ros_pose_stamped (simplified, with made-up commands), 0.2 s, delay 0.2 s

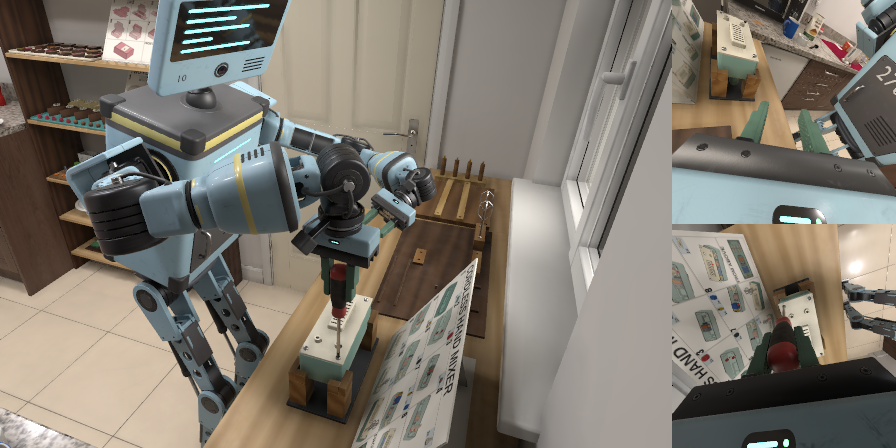R 531 -349 294, 0 0 -100, -99 10 0, 29. L 476 24 182, -46 -81 -35, -88 40 24, 42. Base. Camera 714 -910 760, -28 82 -50, 94 33 2
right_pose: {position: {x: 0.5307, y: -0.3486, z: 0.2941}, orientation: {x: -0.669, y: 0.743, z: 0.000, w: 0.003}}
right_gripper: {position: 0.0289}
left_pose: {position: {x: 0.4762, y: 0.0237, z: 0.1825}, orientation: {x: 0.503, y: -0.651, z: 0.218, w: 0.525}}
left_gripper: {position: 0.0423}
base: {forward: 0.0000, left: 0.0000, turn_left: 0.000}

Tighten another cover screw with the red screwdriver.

right_pose: {position: {x: 0.5312, y: -0.3494, z: 0.3013}, orientation: {x: -0.744, y: 0.668, z: -0.005, w: 0.004}}
right_gripper: {position: 0.0005}
left_pose: {position: {x: 0.4764, y: 0.0236, z: 0.1825}, orientation: {x: 0.503, y: -0.651, z: 0.217, w: 0.525}}
base: {forward: 0.0000, left: -0.0002, turn_left: 0.000}
